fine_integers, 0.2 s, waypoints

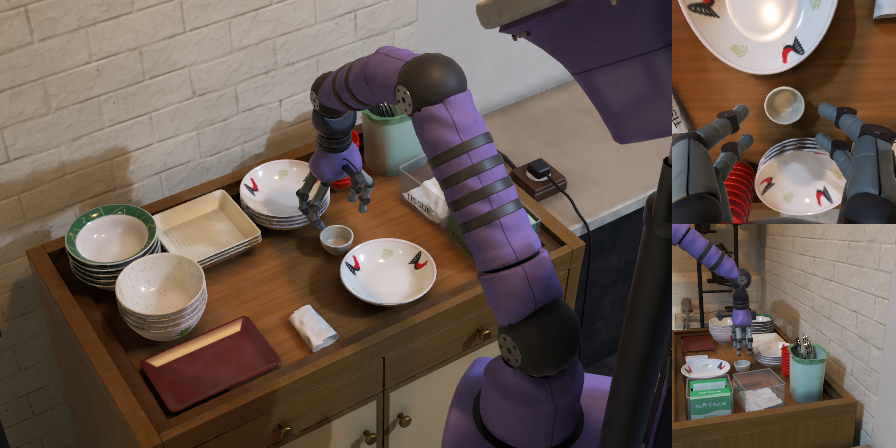R 448 -386 760, 0 0 -100, 71 71 0, 72, tips 19 -44 147, 18 44 147, -18 44 146, -18 -44 147. Camera 53 1100 2065, 19 -73 -66, -97 -24 -2
44818,-38635,76035,11988,28990,-8,7160,1878,-4383,14664,1842,4377,14684,-1842,4362,14641,-1842,-4359,14682

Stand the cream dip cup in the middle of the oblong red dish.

44908,-38614,73874,11990,28989,-6,7196,1877,-4356,14666,1842,4357,14685,-1842,4393,14643,-1842,-4391,14683
